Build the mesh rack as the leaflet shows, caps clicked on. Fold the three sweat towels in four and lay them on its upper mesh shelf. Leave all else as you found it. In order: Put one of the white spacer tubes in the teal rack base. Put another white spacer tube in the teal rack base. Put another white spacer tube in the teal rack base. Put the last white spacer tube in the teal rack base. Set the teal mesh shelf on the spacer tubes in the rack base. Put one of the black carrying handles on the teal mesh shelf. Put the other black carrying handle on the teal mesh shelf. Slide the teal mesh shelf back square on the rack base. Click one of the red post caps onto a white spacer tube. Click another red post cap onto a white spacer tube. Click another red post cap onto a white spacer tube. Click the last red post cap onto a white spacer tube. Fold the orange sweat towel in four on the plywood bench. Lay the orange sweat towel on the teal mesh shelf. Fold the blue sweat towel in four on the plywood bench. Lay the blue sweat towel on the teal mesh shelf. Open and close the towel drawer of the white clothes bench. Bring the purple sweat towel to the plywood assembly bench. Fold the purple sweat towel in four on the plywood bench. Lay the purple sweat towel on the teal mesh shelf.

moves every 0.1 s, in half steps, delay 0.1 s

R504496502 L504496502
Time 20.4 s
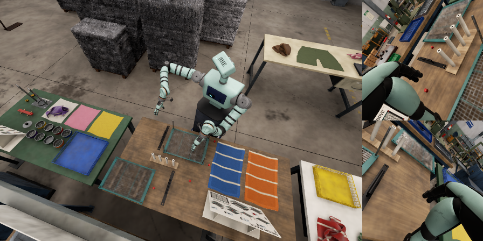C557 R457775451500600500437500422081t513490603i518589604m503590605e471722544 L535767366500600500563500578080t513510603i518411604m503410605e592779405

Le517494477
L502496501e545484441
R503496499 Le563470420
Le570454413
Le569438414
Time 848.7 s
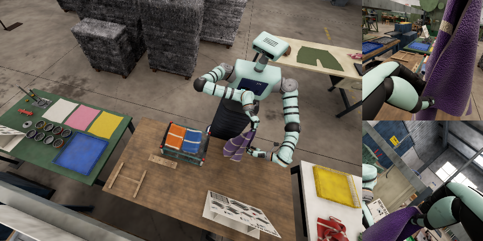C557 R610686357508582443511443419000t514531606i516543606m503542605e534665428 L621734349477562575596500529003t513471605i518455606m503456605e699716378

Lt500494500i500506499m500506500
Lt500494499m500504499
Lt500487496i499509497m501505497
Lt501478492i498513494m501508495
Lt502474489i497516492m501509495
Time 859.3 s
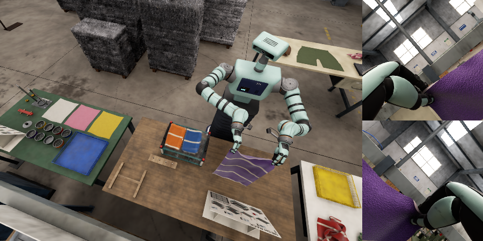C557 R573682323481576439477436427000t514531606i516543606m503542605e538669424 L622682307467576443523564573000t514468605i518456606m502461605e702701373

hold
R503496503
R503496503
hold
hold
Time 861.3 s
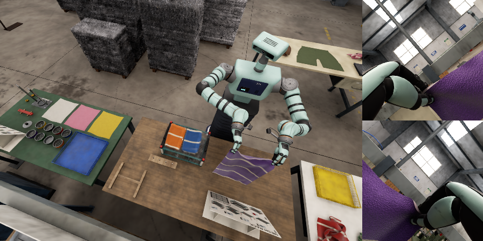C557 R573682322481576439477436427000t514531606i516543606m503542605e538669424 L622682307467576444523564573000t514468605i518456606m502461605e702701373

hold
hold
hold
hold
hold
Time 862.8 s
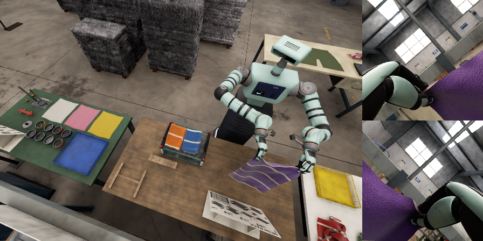C557 R606682312481576438478436427000t514531606i516543606m503542605e567669414 L655682297468576443522564573000t514468605i518456606m502461605e731701365

B500564502
B500561501
B500556501
B500550501
L493496506 B500542501
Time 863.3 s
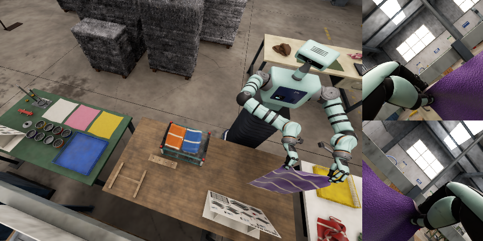C557 R640682302481576438478436427000t514531606i516543606m503542605e600669404 L688682287468576443522564574000t514468605i518456606m502461605e764701355

B500532501
B500521501
B500510500
hold
hold
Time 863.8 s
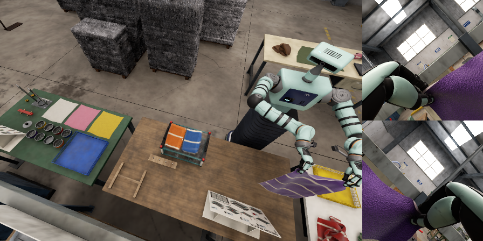C557 R652682298481576438478436427000t514531606i516543606m503542605e614669399 L701682283468576443522564574000t514468605i518456606m502461605e779701350

hold
hold
hold
hold
hold
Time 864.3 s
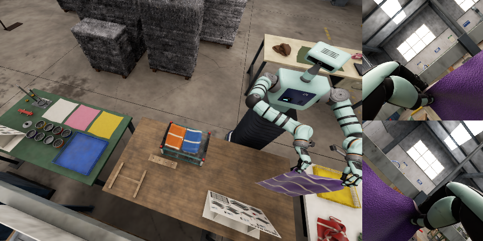C557 R651682298481576438478436427000t514531606i516543606m503542605e615669399 L700682284468576443522564574000t514468605i518456606m502461605e779701351

hold
R496500505 L496498505
R496508505e501542494 L496508505e487526501
R498522504e500578489 L498522504e477550503
R499538502e503596488 L499536502e476564505
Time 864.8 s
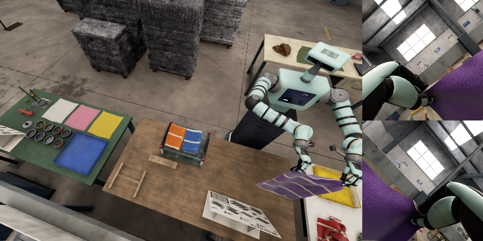C557 R651684298481577438478436427000t514531606i516543606m503542605e614673399 L700684284468576443522564573000t514468605i518456606m502461605e778703351

R500542500e505594489 L502542501e479564504
R502544501e507586490 L502544501e481564503
R501536503e508576491 L501536503e483556499
R500536504e508574491 L500534504e485554500
R501534503500500500500e508570491 L500534504e485552500
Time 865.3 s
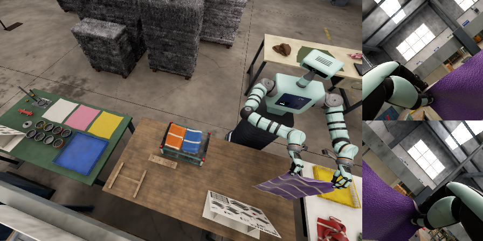C557 R651697298482577439478436427000t514531606i516543606m503542605e615697396 L700697283468576443522564574000t514468605i518456606m502461605e773721352

R501532503e508564491 L501532503e486548498
R501532503e508566491 L499532502e484548497
R501534503e511570490 L501534503e484552497
R501536503e514574488 L501536503e481556498
R500534504e516578487 L501534503e478556499
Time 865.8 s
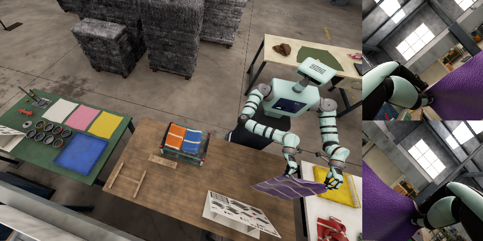C557 R651708298482577439478436426000t514531606i516543606m503542605e617716393 L699708283468576443522564574000t514468605i518456606m502461605e770736352

R502528505e522578485 L500528504e477552499
R500518504e525572482 L501518507e473546497
Re527550488 Le476528500
hold
R502494505
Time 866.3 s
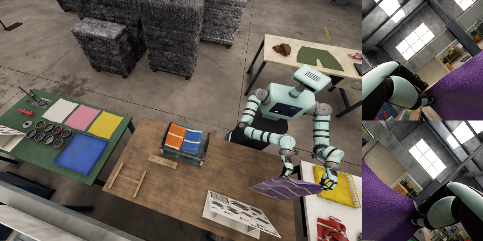C557 R650713298482577439478436426000t514531606i516543606m503542605e623736390 L699713283468576443522564574000t514468605i518456606m502461605e763749351

L502498505
hold
L500500500
hold
hold
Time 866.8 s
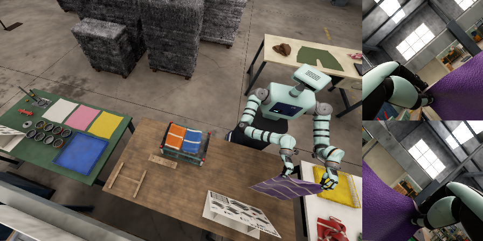C557 R651713298481577439478436426000t514531606i516543606m503542605e624736390 L700713284468576443522564573000t514468605i518456606m502461605e763748352

hold
hold
hold
hold
hold
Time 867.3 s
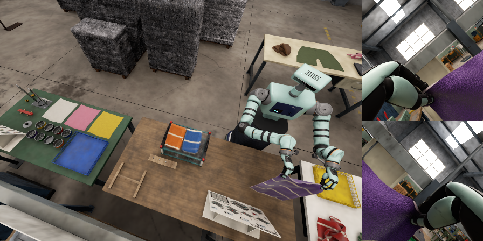C557 R651713298481577439478436426000t514531606i516543606m503542605e623736390 L700713284468576443522564573000t514468605i518456606m502461605e763748352

hold
hold
hold
hold
hold
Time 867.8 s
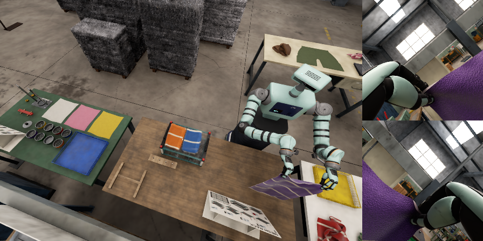C557 R651713298481577439478436426000t514531606i516543606m503542605e623736390 L700713284468576443522564573000t514468605i518456606m502461605e763748352

hold
hold
hold
hold
hold
hold
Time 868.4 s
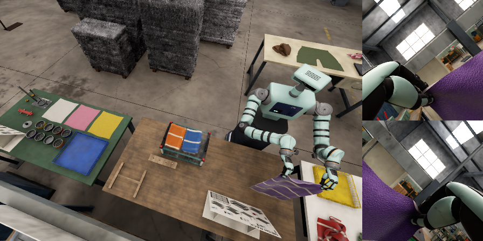C557 R651713298481577439478436426000t514531606i516543606m503542605e623736390 L700713284468576443522564574000t514468605i518456606m502461605e763748352

hold
hold
hold
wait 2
R493514501503500499500 L497514497506504502500
R487530499505502498500 L494530493509508504500
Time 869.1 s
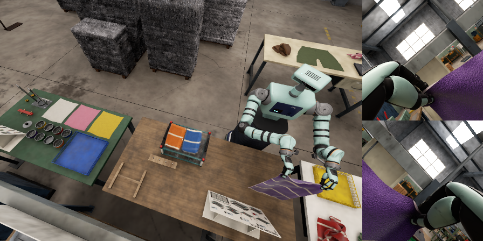C557 R651713298481577439478436426000t514531606i516543606m503542605e623736390 L700714284468576443522564574000t514468605i518456606m502461605e763748352

R489534500508502497500 L496532494511508505500
R494532504510500498500 L498530499510506502500
R499528513510500498500 L502526512509502499500
R504524521511500496500 L506526522512500498500
R510522528511500496500 L509522530512500498500
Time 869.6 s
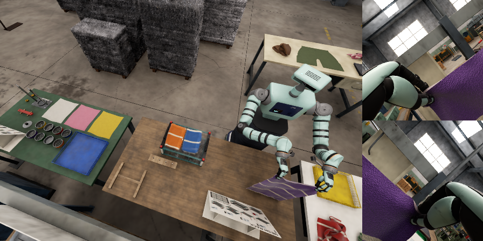C557 R648723299483582445476442422000t514531606i516543606m503542605e623740392 L699723283464580452524557578000t514468605i518456606m502461605e764752353

R510522533510502498500 L510520533511500496500
R510520533510500498500 L511522531511500496500
R509520530511500496500 L509520530511500496500
R509520530511500496500 L509520530511500496500
R511520531510500498500 L508518532510500498500
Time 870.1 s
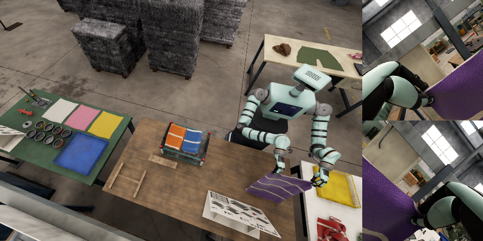C557 R651730307486587453474451417000t514531606i516543606m503542605e624746394 L701730291466586461526548584000t514468605i518456606m502461605e765757356

R510518533510500498500 L510518533510500498500
R508518532510500498500 L510518533510500498500
R509520530512500497500 L509520530511500496500
R509520530512500497500 L509520530511500496500
R509520530510502498500 L509520530510500498500
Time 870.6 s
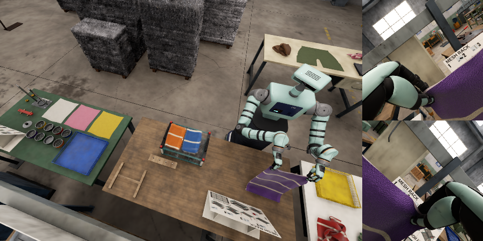C557 R653736315489592462473460412000t514531606i516543606m503542605e625752396 L704736299468590469527540588000t514468605i518456606m502461605e765762359

R509520530510502498500e504516506 L509520530510500498500
R511520531510500498500 L509520530511500496500
R509520530510500498500 L509520530509500495500
R510520528510500498500 L509520530508500497500
R510522528510500498500 L509522530510500498500
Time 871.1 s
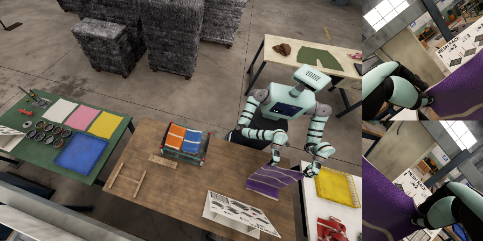C557 R656743323491595470472469409000t514531606i516543606m503541605e628757398 L706743307471593477528531591000t514468605i518456606m502461605e764767363

R509520530511500496500 L509520530511500496500
R509520530511500496500 L510520528511500496500
R509520530510500498500 L509520530510500498500
R509520530510500498500 L509520530510500498500
R509520530510500498500 L509520530511500496500e513508506
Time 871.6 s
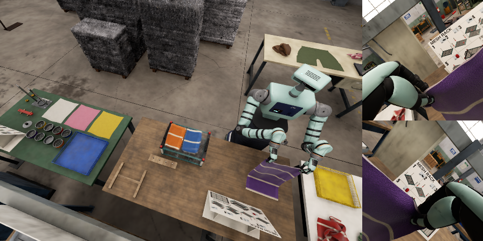C557 R658750331494598479471478407000t514531606i516543606m503541605e631764401 L709750315474595486529522593000t514468605i518456606m502461605e764772368

R511520531510500498500 L509520530511500496500e527502498
R509520530511500496500e515518511 L511520531511500496500e518506503
R509520530511500496500e504512511 L511520531512500497500
R509520530512500498500e498508510 L509518530512502498500
R509520530512500498500e502510510 L507518529510502498500
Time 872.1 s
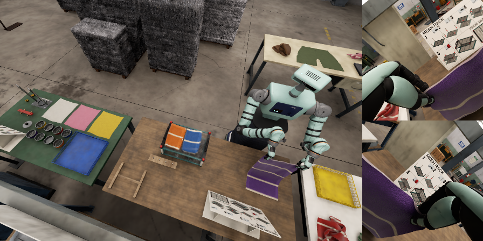C557 R661757339497599488471488405000t514531606i516543606m503541605e635770404 L712756324477597495529511595000t513468605i518456606m502461605e767775370

R509520530511500496500e500510511 L509518530511500496500e515506506
R511518531511500496500e487504510 L509520530512500497500e530498496
R511518531512500497500e465488505 L509520530512500497500e541494491
R509520530512500497500e448476504 L511520531512500497500e543490490
R506518531512500497500e445470502 L510518533512500497500e546486489
